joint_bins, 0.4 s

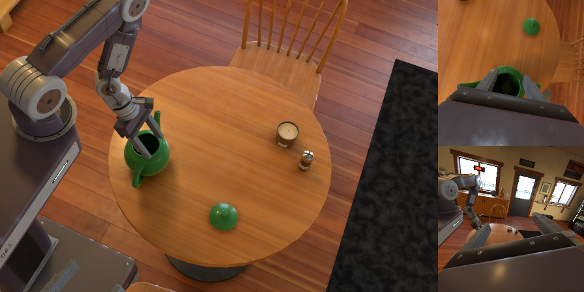R joints 32 35 115 67 99 4, 389 -115 549, 14 99 -7, 91 -10 40, 110. L joints 74 70 138 141 43 -42, 230 369 146, 45 -1 -89, 0 -100 0, 64. Torso joints 828. Camera 646 -274 1508, -15 46 -87, 91 41 6

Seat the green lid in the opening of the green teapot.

128 127 129 128 128 128 255 49 126 104 147 123 185 137 128
